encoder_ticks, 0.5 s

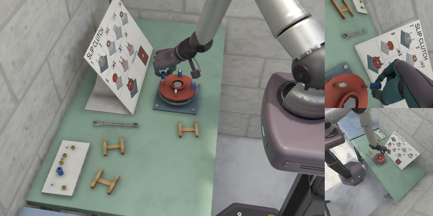R joints 49 62 3 102 -48 -31 -22, 476 -327 980, 14 -39 -91, 95 30 2, 5, tips 16 32 124, 16 58 126, 7 45 64, -10 42 58, -22 41 52. Torso joints 927. Base. Camera 308 679 1875, 11 -68 -73, -99 -16 0
2604,2751,2084,3210,1497,1698,1800,5,16,32,124,16,58,126,7,45,64,-10,42,58,-22,41,52,927,0,0,2048

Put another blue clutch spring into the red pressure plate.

2594,2806,2072,3180,1521,1675,1778,0,16,35,123,17,54,125,7,44,67,-10,41,60,-21,40,55,927,0,0,2048
